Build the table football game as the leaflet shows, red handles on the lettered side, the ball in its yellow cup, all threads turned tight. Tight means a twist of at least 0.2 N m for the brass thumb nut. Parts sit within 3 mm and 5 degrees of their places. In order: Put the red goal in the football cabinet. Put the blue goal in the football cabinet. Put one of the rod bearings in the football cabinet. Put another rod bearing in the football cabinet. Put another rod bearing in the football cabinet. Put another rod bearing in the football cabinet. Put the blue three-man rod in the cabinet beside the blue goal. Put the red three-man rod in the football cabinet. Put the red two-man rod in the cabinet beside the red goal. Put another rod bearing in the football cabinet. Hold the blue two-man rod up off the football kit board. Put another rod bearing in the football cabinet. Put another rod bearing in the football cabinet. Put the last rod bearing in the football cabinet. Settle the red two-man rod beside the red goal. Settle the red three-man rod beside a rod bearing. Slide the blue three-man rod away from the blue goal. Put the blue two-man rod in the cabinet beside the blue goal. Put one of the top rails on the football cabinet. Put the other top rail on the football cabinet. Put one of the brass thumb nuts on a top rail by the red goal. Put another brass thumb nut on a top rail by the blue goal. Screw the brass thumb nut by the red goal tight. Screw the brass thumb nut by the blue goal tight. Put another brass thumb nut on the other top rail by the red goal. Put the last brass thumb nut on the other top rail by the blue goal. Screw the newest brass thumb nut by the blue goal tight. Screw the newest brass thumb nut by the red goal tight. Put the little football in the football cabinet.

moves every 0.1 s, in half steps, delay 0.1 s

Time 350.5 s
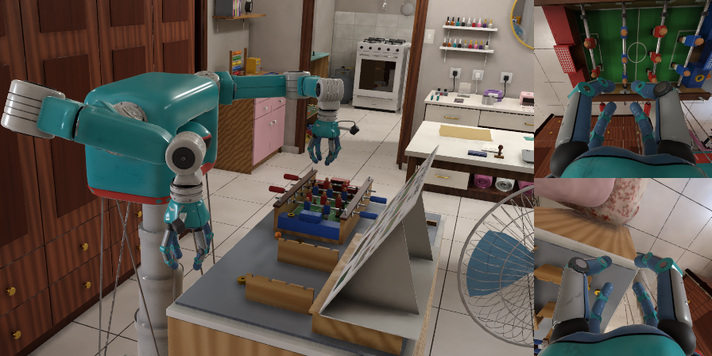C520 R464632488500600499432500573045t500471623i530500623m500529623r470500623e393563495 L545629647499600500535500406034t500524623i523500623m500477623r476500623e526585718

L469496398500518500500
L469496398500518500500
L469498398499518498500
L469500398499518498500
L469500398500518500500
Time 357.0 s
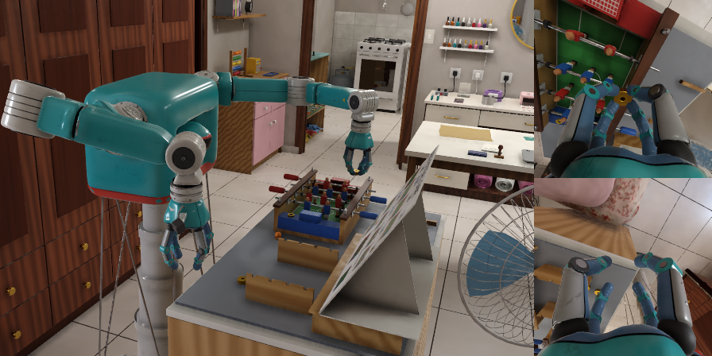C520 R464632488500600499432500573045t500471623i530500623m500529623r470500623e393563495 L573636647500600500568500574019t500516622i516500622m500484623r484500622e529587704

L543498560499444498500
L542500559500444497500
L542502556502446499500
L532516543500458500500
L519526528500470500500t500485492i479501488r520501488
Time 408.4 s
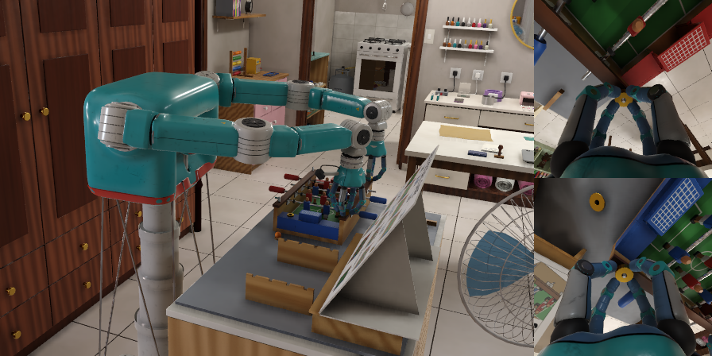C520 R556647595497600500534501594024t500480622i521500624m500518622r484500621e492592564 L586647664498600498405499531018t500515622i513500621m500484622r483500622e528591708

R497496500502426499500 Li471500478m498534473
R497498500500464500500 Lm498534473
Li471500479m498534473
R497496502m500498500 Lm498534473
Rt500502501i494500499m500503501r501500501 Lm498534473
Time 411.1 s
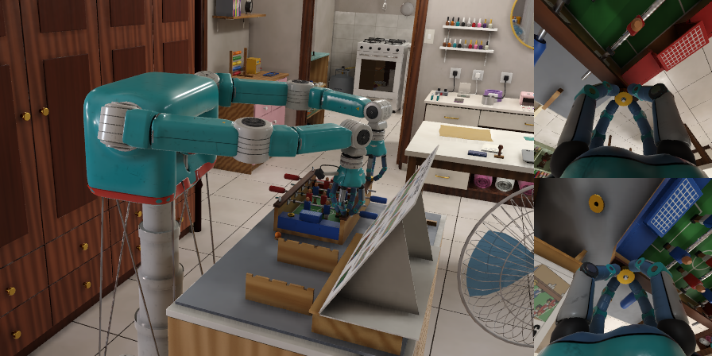C520 R556647594497600500551501586023t500485621i520500624m500522623r484500623e492592563 L587647665498600498405499532023t500518623i516500622m500482623r480500623e528591708

Rt500499499m500501500r497500499 Li501500499
Rm500497500r499500500 Lr501500500
R498486501 L497486500
R498468501 L497468500
R497452500499500498500 L498452501i502500500m500499500
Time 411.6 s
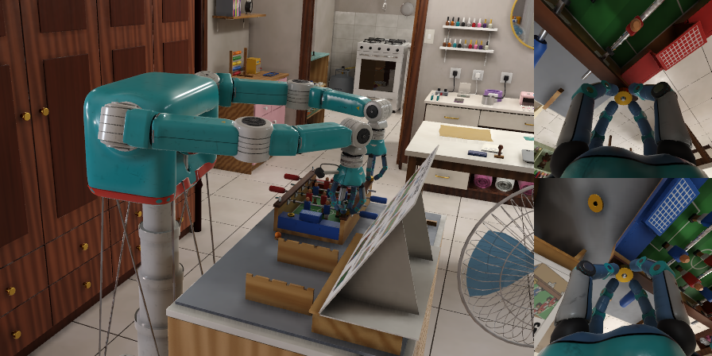C520 R557645595497600500551501586024t500484620i521500623m500522622r482500622e492592564 L587645665498600498405499532026t500520622i518500621m500480622r480500622e528591708

R497444500500502497500t500497502i501500500m500500501r497500501 L498442501502500499500t500502501i503500501m500498501r499500501
R497444500500500497500t500496502m500501501r496500501 L497444500i504500502r498500501
R497454500500500497500t500495502 L497454500502500499500m500498501
R497470502500498497500 L498470501
R498486501t500498501 Lt500501500
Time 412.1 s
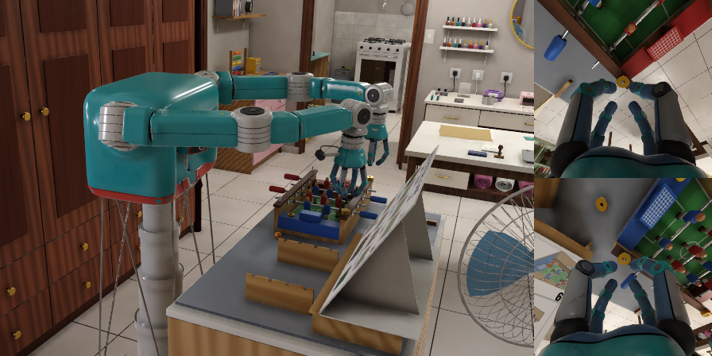C520 R556633595500600500551500586028t500480622i522500623m500522623r479500623e492585562 L586633665499600499405500532030t500521623i521500623m500479623r479500623e528585708

R499494498500500500500
hold
R497498502
hold
hold
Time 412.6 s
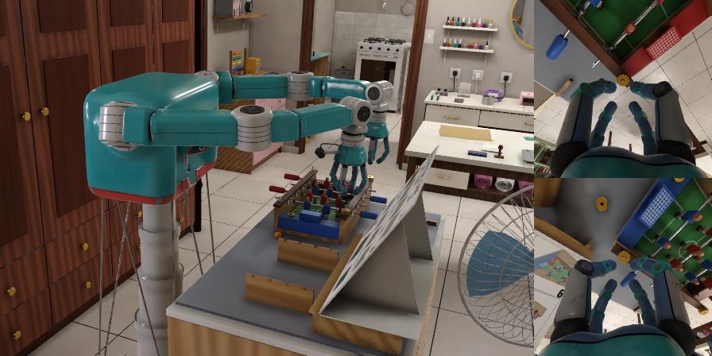C520 R556632595500600500551500586030t500478623i522500623m500522623r478500623e492584561 L587632665499600499405500532031t500522623i522500623m500478623r479500623e528584708

hold
B500500499
B500500489
B499500472
R498496497 L498496497 B499500454
R496496495 Lr499500500 B499498447
L499498496 B499496449
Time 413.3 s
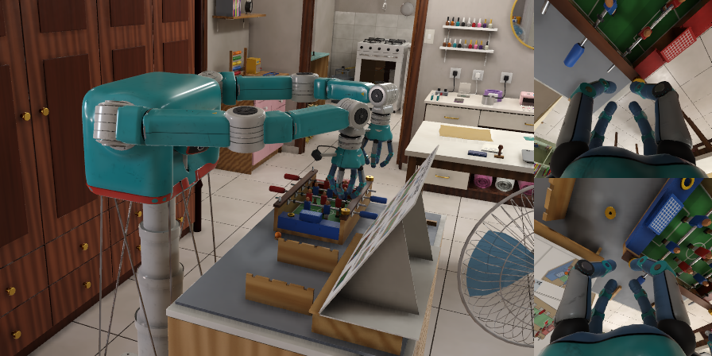C520 R553632586500600500557500582030t500478623i522500623m500522623r478500623e486584557 L588632654499600499408500539031t500522623i522500623m500478623r479500623e533584701

B499494458
B499492476
L498496504
R498494507 L496494508
R498496504
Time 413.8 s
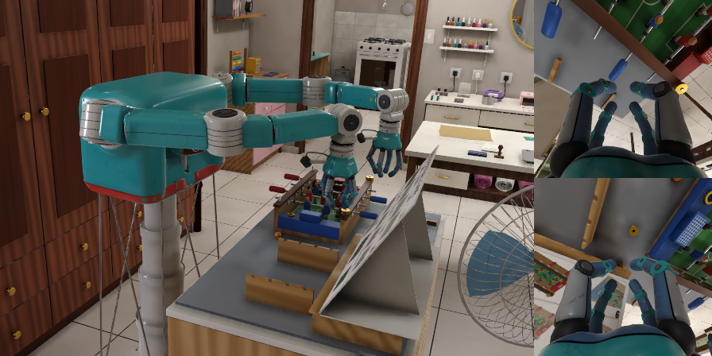C520 R547632572500600500567500575030t500478623i522500623m500522623r478500623e477584551 L590632635499600500413499550031t500522623i522500623m500478623r478500623e541584689

hold
hold
hold
hold
R480488493500498500500 L485486486500496500500t500502500i502500500m500498500r499500500 B500500500
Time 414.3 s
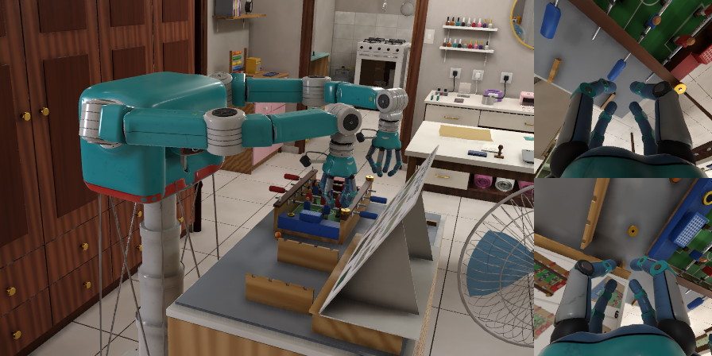C520 R546632572500600500567500575030t500478623i522500623m500522623r478500623e477584552 L589632636499600500413499550031t500522623i522500623m500478623r478500623e540584689

R457480482500494500500 L472480469500490500500
R430480470500492500500 L452480446500484500500t500501500
R411486465500490500500 L438488431502480499500r499500500
R403490461500488500500 L433492425502478499500
R402490459501488502500 L432494423500476500500
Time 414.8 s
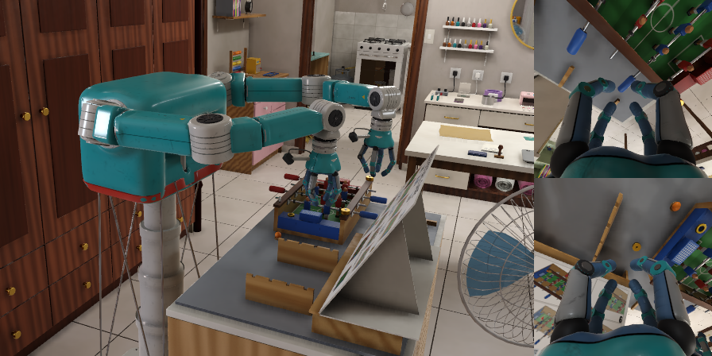C520 R533629566501600500562500578030t500478623i522500623m500522623r478500623e469585533 L580629625499600500408499540034t500524623i523500623m500476623r477500623e540582685

R400490460501488502500 L431494422499476498500
R403490461501488502500 L432496423499476498500
R403490461501486502500 L433498425500476500500
R403490461501486502500 L433498425500476500500
R403492461501488502500 L432498423500476500500
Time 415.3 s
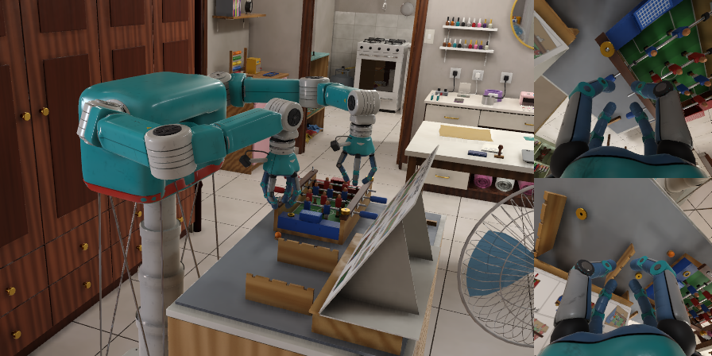C520 R507627555501600500553500585030t500478623i522500623m500522623r478500623e450586511 L562629604500600500402500519034t500524623i523500623m500476623r476500623e537582672

R402492459500488500500 L431500422499476498500
R402494459498488501500 L431500422499476498500
R403494461500488503500 L435504427500478500500
R403494461501488502500 L446520438500480500500
R402494459500488500500 L457540452499484498500
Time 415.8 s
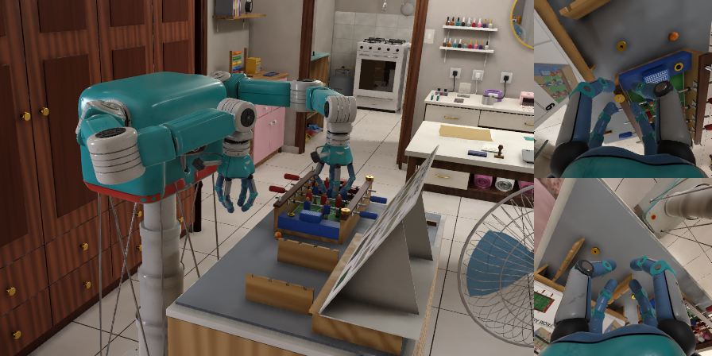C520 R481626544500600500543500590030t500478623i522500623m500522623r478500623e426584498 L545630583500600500400500497034t500524623i523500623m500476623r476500623e529582654

R403494461500488500500 L474554472499490498500
R406496461500488500500 L487562490
R404496459498488501500 L496564498
R408496461498488501500 L498564501500498500500
R427496470500484500500 L498564501
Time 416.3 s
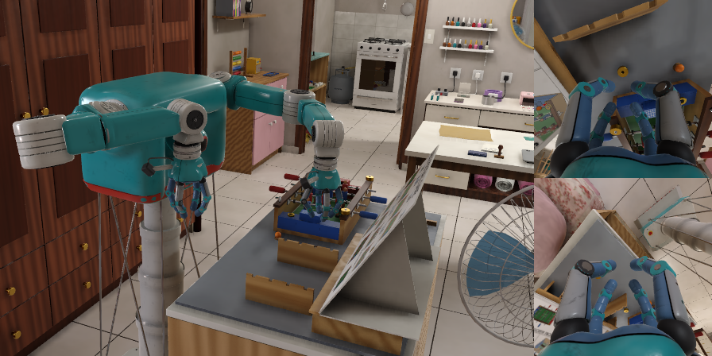C520 R455626533501600500532500595030t500478623i522500623m500522623r478500623e393576494 L538645576500600500401500488034t500524623i523500623m500476623r476500623e524590647

R452496479500478500500 L500564503
R473498488498472501500 L501552502
R488500494498466501500 L500540500
R493502498500464500500 L498520501
R494502499500464500500
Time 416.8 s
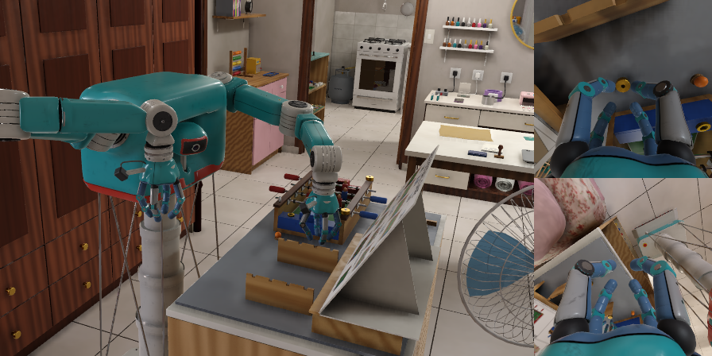C520 R443626528500600500510500599030t500478623i522500623m500522623r478500623e376568500 L539660576500600501401500487034t500524623i523500623m500476623r476500623e523598646

R494500499500464500500
R494500499500464500500 L499496498
R497500500500464500500
R497500500500466500500
R498500501498466501500
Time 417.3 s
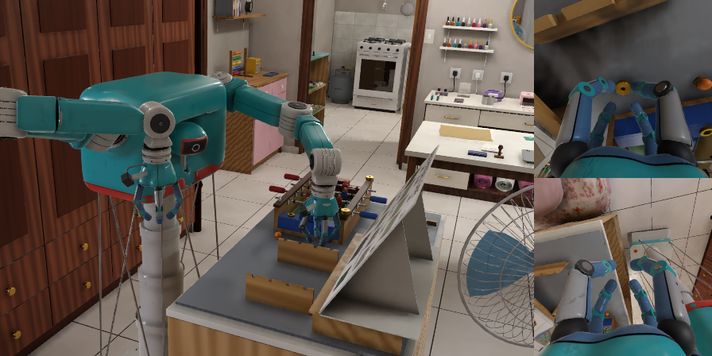C520 R442627527500600500476500597030t500478623i522500623m500522623r478500623e375567501 L538661576500600501401500487034t500524623i523500623m500476623r476500623e522598646

R498500501497464500500
R498500501499464498500 L498498501
R498500501500470500500
R498498501500482500500
hold
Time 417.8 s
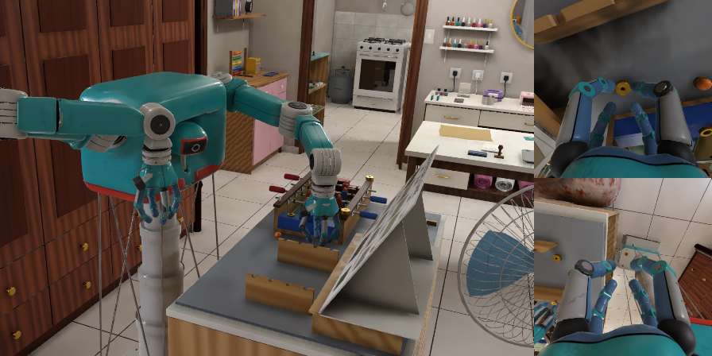C520 R442628527500600500447500585030t500478623i522500623m500522623r478500623e375567500 L538661576500600500401500487034t500524623i523500623m500476623r476500623e522598646

hold
hold
L500512503
L502526503497498500500
L502532503
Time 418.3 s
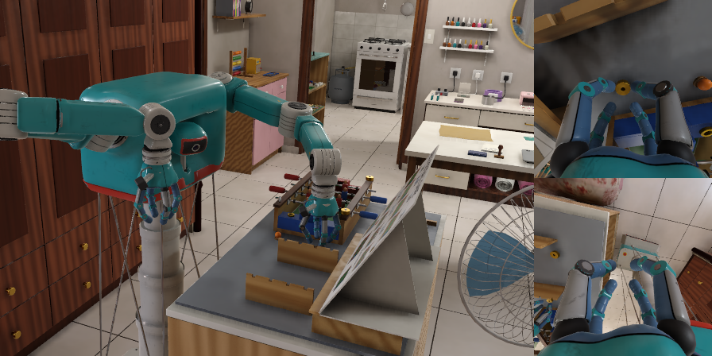C520 R442628527500600500445500583030t500478623i522500623m500522623r478500623e375567500 L539662576500600500401500487034t500524623i523500623m500476623r476500623e522599646

L500528503t500496500i496500500m500504500r504500500
L498516501t500489500i489500500m500511500r511500500
Lt500496499i493500498m500506498r506500498
L498498501t500498500i497500500m500503500r502500500
Lt500498499i496500498m500504498r503500499
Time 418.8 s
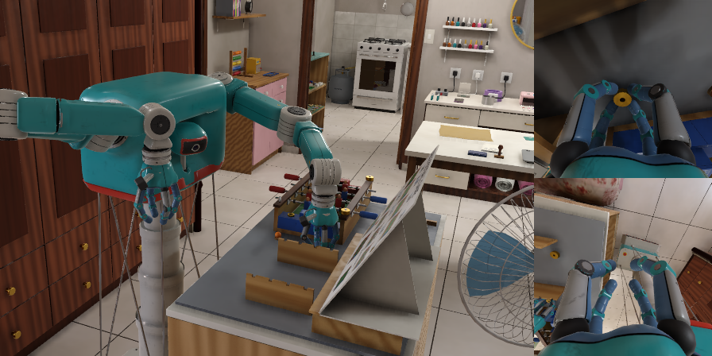C520 R442628527500600500445500583030t500478623i522500623m500522623r478500623e375567500 L539668577500600499401500486022t500517623i518500624m500482623r482500623e522602646

Lt500491497i487500495m500513495r513500495
Lt500486493i480500489m500521489r520500489
Lt500489495i483500492m500517492r516500492
L498494501
L498476501t500489495i483500492
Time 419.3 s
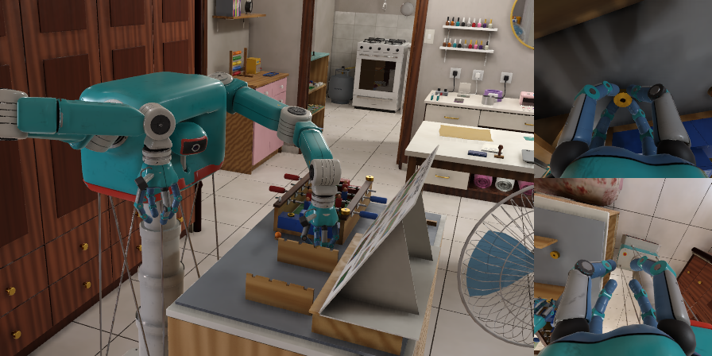C520 R442628527500600500445500583030t500478623i522500623m500522623r478500623e375567500 L539669577500600499401500486019t500516622i516500623m500484623r484500622e522602647

L500458500i483500491m500517491r516500492
L498448501t500488494i482500490
L498442501m500518490r517500491
L498440501
L498442501i481500490m500519490r518500491
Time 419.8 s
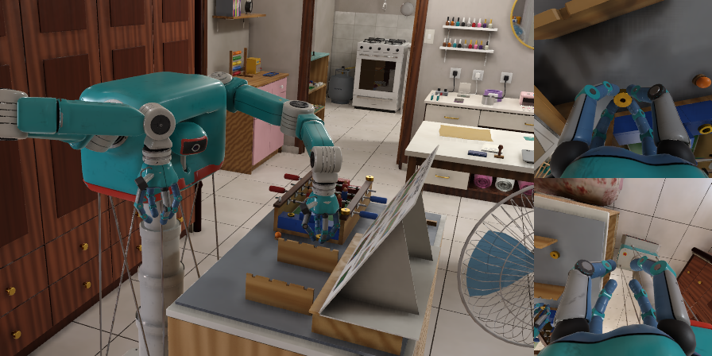C520 R442628527500600500445500583030t500478623i522500623m500522623r478500623e375567500 L539659577500600499401500486019t500516623i516500623m500484623r484500622e524597648

L498444501t500487493i481500489
L498442501i480500489r519500490
L500442507501492502500m500520489
L499446516500482500500i480500488
L499456528500466500500t500486493i479500488r520500489
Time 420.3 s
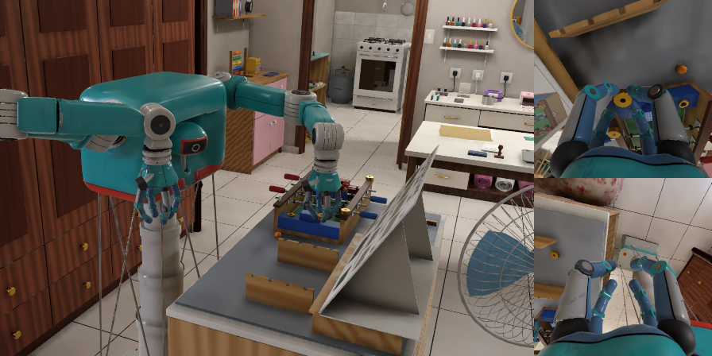C520 R442628527500600500445500583030t500478623i522500623m500522623r478500623e375567500 L539644577500600499401500484019t500516622i516500623m500484623r484500622e526589649

L500464540500452500500t500486492m500521488
L501478547500446500500r521500488e529498548
L500490550500444500500t500485492i478500487m500522487e528506547
L500496550501442502500
L499494548501442502500
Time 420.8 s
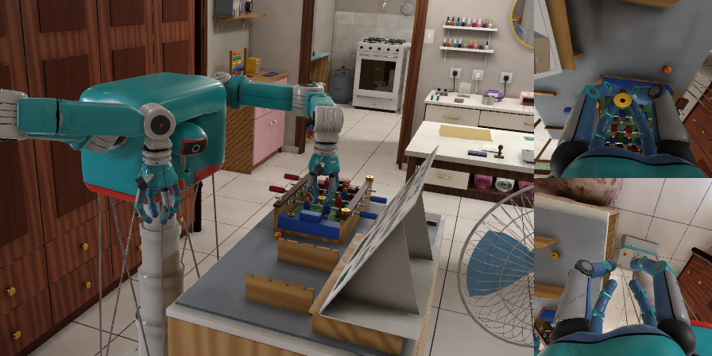C520 R442628527500600500445500583030t500478623i522500623m500522623r478500623e375568501 L539636588500600499416500445019t500515622i516500623m500484622r484500622e532586660

L499496548500442500500
L499496548500442500500
L499498548500442500500
L501496547500444500500
L501496547500444500500
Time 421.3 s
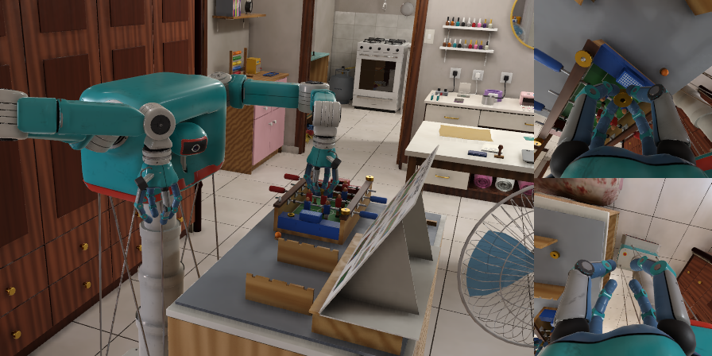C520 R442628527500600500445500583030t500478623i522500623m500522623r478500623e375568501 L540636601500600499457499410019t500515622i516500623m500484622r484500622e538586674

L499496548501442502500
L500496550501442502500
L501496547500442500500
L499498548500442500500
L499496548502442499500
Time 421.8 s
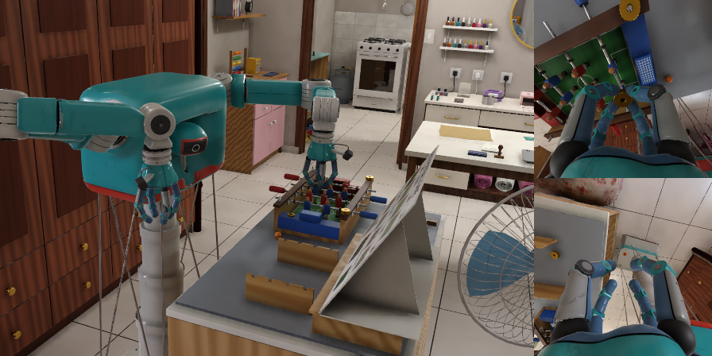C520 R442628527500600500445500583030t500478623i522500623m500522623r478500623e375568500 L540636614500600499509499400019t500515622i516500623m500484622r484500622e540586686

L499496548502442499500
L501498547500444500500
L501498547501444502500
L499496548501442502500
L499498548500442500500
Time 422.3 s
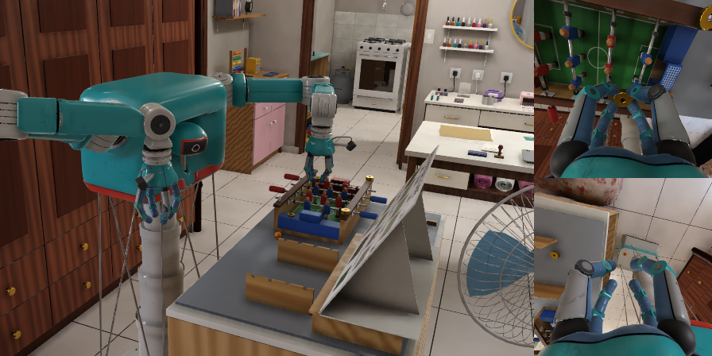C520 R442628527500600500445500583030t500478623i522500623m500522623r478500623e375568500 L540636626500600500558500419019t500515622i516500623m500484622r484500622e541585699

L500498550500442500500
L502496549500444500500
L501498547500444500500
L498498547500442500500
L499498548500442500500
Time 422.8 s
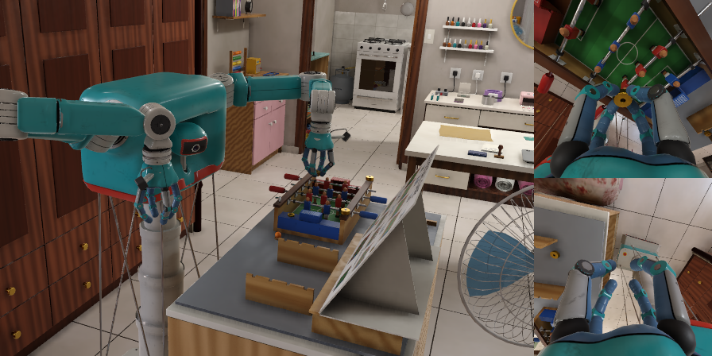C520 R442628527500600500445500583030t500478623i522500623m500522623r478500623e375568500 L541636639500600499592500460019t500515622i516500623m500484622r484500622e539584712

L499498548501444502500
L499498548503444500500
L501498547502442499500
L501498547500442500500
L499500548500444500500
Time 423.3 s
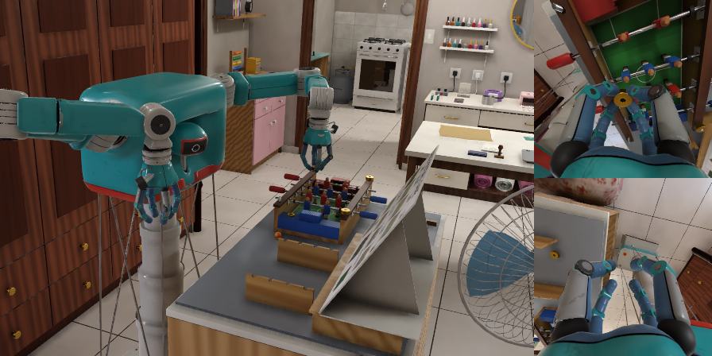C520 R442628527500600500445500583030t500478623i522500623m500522623r478500623e375568500 L541636652500600500599500513019t500515622i516500623m500484622r484500622e535582725

L499498546500448500500
L499498528500466500500
hold
L500498500
hold
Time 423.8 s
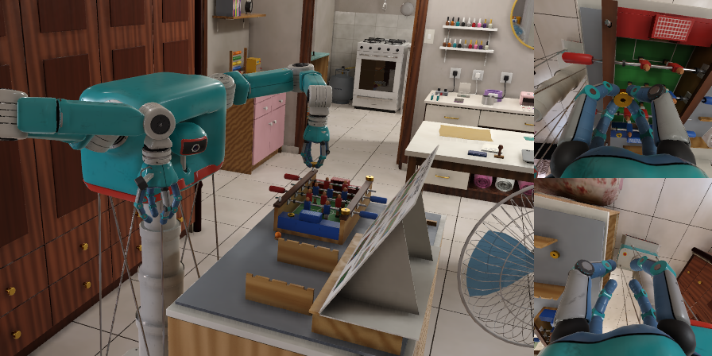C520 R442628527500600500445500583030t500478623i522500623m500522623r478500623e375568500 L541636661500600499588500548019t500515622i516500623m500484622r484500622e531581733

L500498503500496500500
L498498521500476500500
L499498538500454500500
R498498501 L499498548500444500500
L500498550500444500500
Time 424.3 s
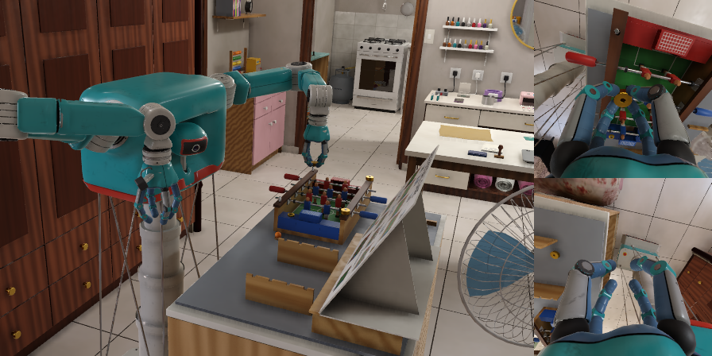C520 R442628527500600500445500583030t500478623i522500623m500522623r478500623e375568500 L541636665500600499578500562019t500515622i516500623m500484622r484500622e529580737

L501498547500444500500
L501500547500444500500
L500502550500452500500
L499504548501468502500
L498506534501504502500
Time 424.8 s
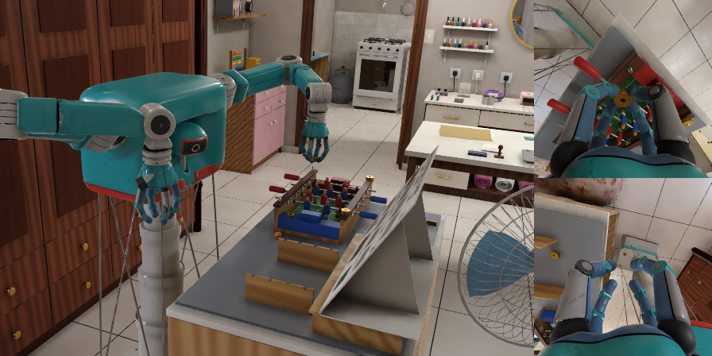C520 R442628527500600500445500583030t500478623i522500623m500522623r478500623e375568500 L542637678500600499538501592019t500515622i516500623m500484622r484500622e520576748

L499510518500540500500
L500510507499556498500
L500508503500558500500e500498500
L498508501500554500500
L500506500500546500500
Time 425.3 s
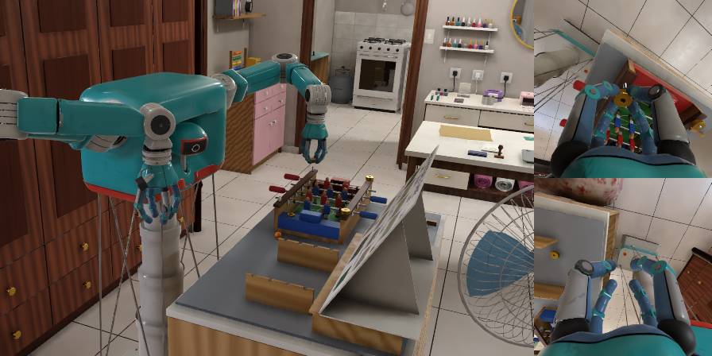C520 R442628527500600500445500583030t500478623i522500623m500522623r478500623e375568500 L542640683500600499564501577019t500515622i516500623m500484622r484500622e517575751

L500504500500528500500
Li478499487m501522488r521499488
Li478499487m501522488r521499488
Li478499487m501522488r521499488
L498498501i478499487m501522488r521499488
L500502503502500499500i478499487m501522488r521499488
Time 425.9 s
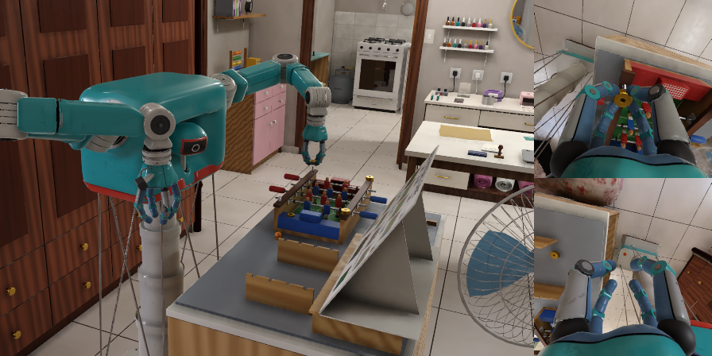C520 R442628527500600500445500583030t500478623i522500623m500522623r478500623e375568500 L542641683500600500579501561019t500515622i516500623m500484623r484500622e517576750

L502506503i478499487m501522487r521499488
L501508502502500499500i478499487m501522487r521499488
L501508502i478499487m501522487r521499488
L500506500i478499487m501522487r521499488
L500504500i478499487m501522487r521499488
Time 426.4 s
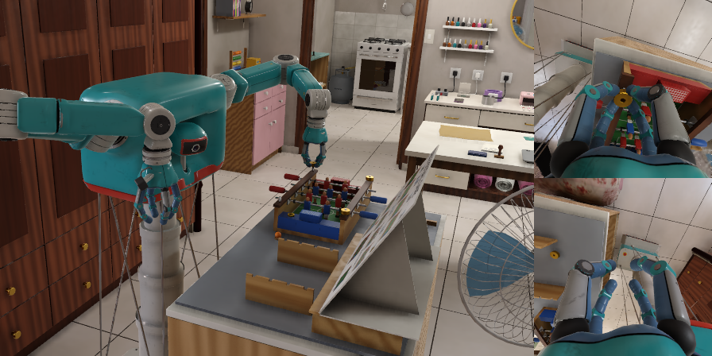C520 R442628527500600500445500583030t500478623i522500623m500522623r478500623e375568500 L543644684501600501579499561019t500515622i516500623m500484623r484500622e518577750

L498502501i478499487m501522487r521499488
Li478498487m501522487r521498488
Li478498487m501522487r521498488
Li478498487m501522487r521498488
R503496500t500498500i501500500m500502500r498500500 Li478498487m501522487r521498488
R517488500500496500500 Li478498487m501522487r521498488
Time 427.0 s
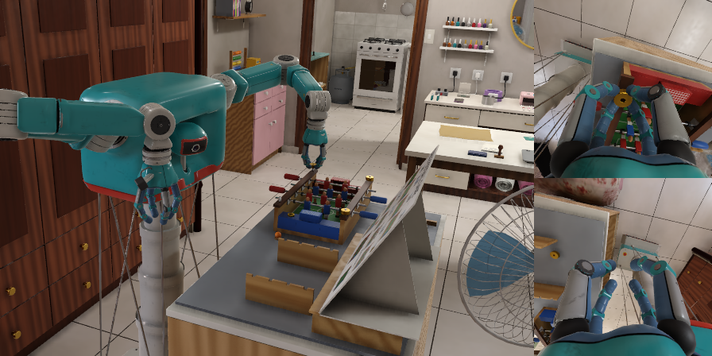C520 R442628527500600500445500583030t500478623i522500623m500522623r478500623e375568500 L543645684501600501579499561019t500515622i516500623m500484623r484500622e518577750

R537480500500494500500 Li478498487m501522487r521498488
R564482499500490500500 Li479498488m501522488r521498488
R589490498500486500500e603548470 Li478498487m501522487r521498488
R599496498500484500500e613544480 Li479498487m501522487r521498488
R599496498500484500500e608540491 Li478498487m501522487r521498488
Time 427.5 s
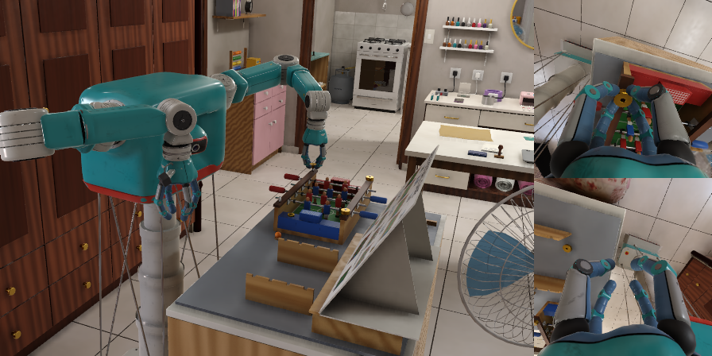C520 R459625527500600500438500578034t500476623i523500623m500524623r476500623e397578494 L543644684501600501579499561019t500516622i516500623m500484623r484500622e518577750

R599498498500486500500 Li478498487m501522487r521498488
R600498497499486498500 Li479498488m501522488r521498488
R600502497499484498500 Li479498488m501522488r521498488
R596506498499486498500 Li479498487m501522487r521498488
R583520497 Li479498487m501522487r521498488
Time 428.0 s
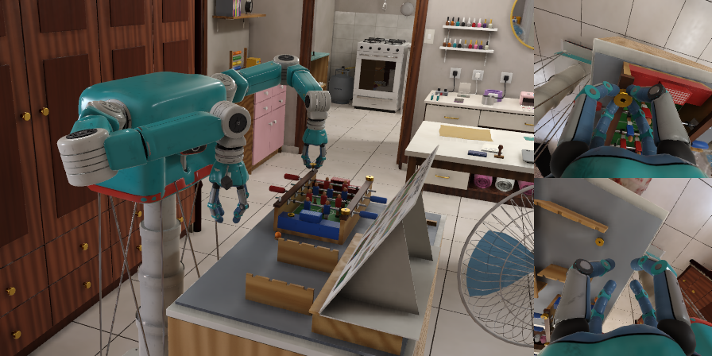C520 R483625526500600500428499569034t500476623i523500623m500524623r476500623e419585495 L543645684501600501579499561019t500515622i516500622m500484623r484500622e518577750

R564536499499502498500 Li479498487m501522487r521498488
R539552498499510498500 Li479498488m501522487r521498488
R517562500500518500500 Li479498488m501522487r521498488
R503564500500522500500 Li479498488m501522487r521498488
R498564501499522498500 Li479498488m501522487r521498488
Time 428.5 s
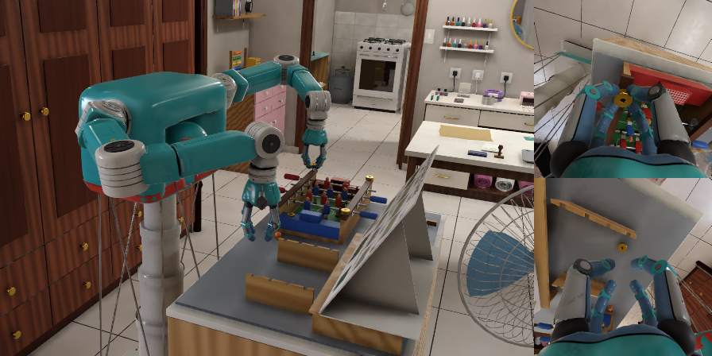C520 R499636525499600500431499572034t500476623i523500623m500524623r476500623e431592499 L543645684501600501579499561019t500515622i516500622m500484623r484500622e518577750

R498564501499522498500 Li479498488m501522487r521498488
R497566500500522500500 Li479498488m501522487r521498488
R497566500500522500500 Li479498488m501522487r521498488
R498562501500522500500 Li479498488m501522487r521498488
R498550501499518498500 Li479498488m501522487r521498488
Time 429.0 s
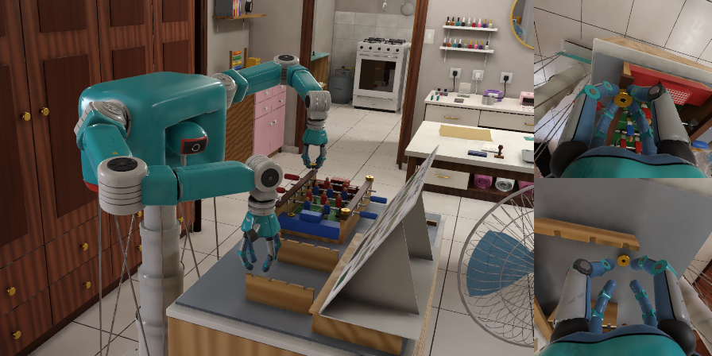C520 R499654525499600500447500585034t500476623i523500623m500524623r476500623e431601500 L543645684501600501579499561019t500515622i516500622m500484623r484500622e518577750

R498534501499512498500 Li479498488m501522487r521498488
R498516501502506499500 Li479498488m501522487r521498488
R497504500 Li479498488m501522487r521498488
Li479498488m501522487r521498488
Li479498488m501522487r521498488
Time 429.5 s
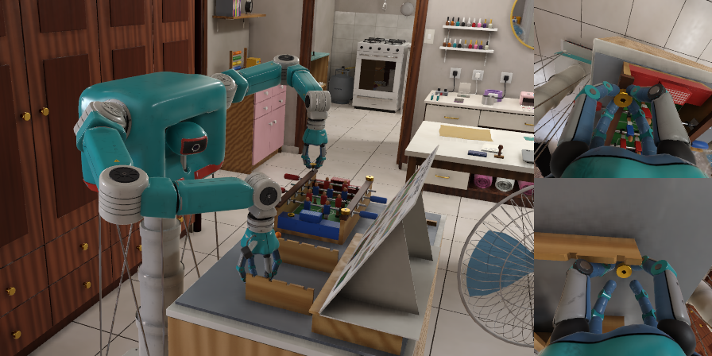C520 R499663526500600501456500590034t500476623i523500623m500524623r476500623e430605501 L543645684501600501579499561019t500515622i516500622m500484623r484500622e518577750

Li479498488m501522487r521498488
R497502500500490500500 Li479498488m501522487r521498488
R497504502498478501500 Li479498488m501522487r521498488
R498506504500472500500 Li479498488m501522487r521498488
R499506506500474500500 Li479498488m501522487r521498488
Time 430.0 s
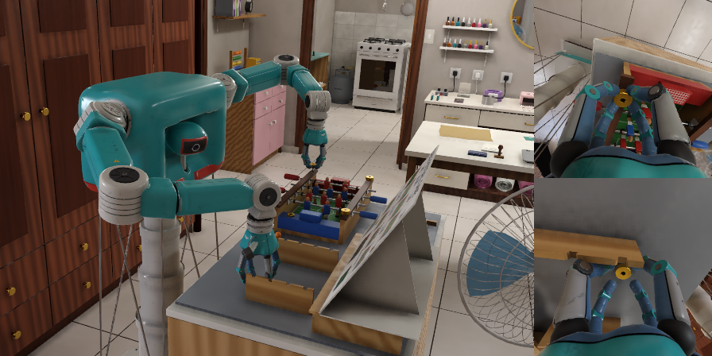C520 R498664526500600500449500586034t500476623i523500623m500524623r476500623e430605501 L543645684501600501579499561019t500515622i516500622m500484623r484500622e518577750

R498512504500480500500 Li479498488m501522487r521498488
R500516503500484500500t500504500i495500500m500496500r504500500 Li479498488m501522487r521498488
R498510501t500511500i494500500m500489500r511500500 Li479498488m501522487r521498488
Li479498488m501522487r521498488
Rt500505500i494500500m500494500r506500500 Li479498488m501522487r521498488
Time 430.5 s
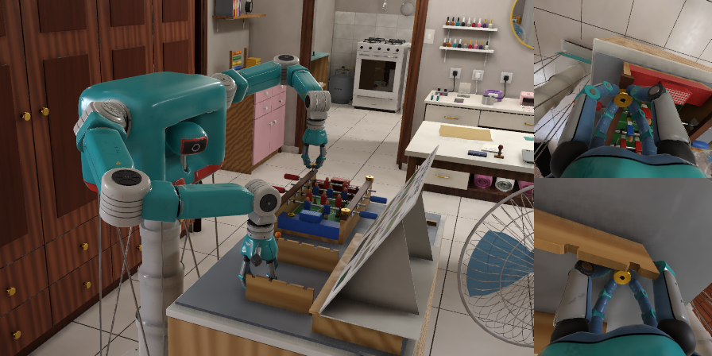C520 R499667527500600500435500576027t500480623i520500624m500521623r479500624e431607501 L543645684501600501579499561019t500515622i516500622m500484623r484500622e518577750

R498498501t500500499i494500500m500499499r501500499 Li479498488m501522487r521498488
Rt500508496i491500496m500488494r511500494 Li479498488m501522487r521498488
Rt500514493i485500491m500481490r519500490 Li479498488m501522487r521498488
Rt500513494 Li479498488m501522487r521498488
R498494501 Li479498488m501522487r521498488
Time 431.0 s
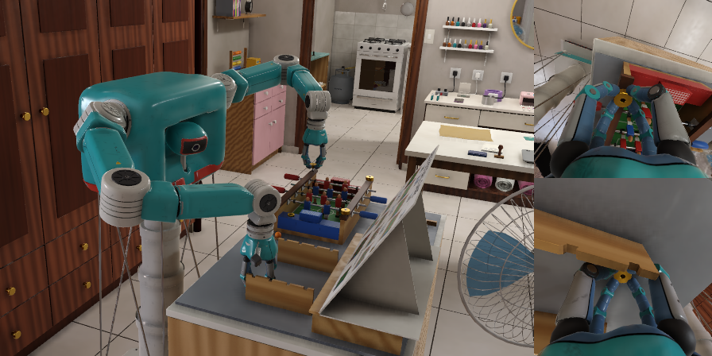C520 R499667527500600500435500576019t500484623i515500623m500517624r483500624e431607501 L543645684501600501579499561019t500515622i516500622m500484623r484500622e518577750

R499478506500494500500i488500494m500482491r520500490 Li479498488m501522487r521498488
R501460512500486500500t500512494 Li479498488m501522487r521498488
R502460523500468500500 Li479498488m501522487r521498488
R505472534500452500500 Li479498488m501522487r521498488
R506480541500446500500 Li479497488m501522487r521497488
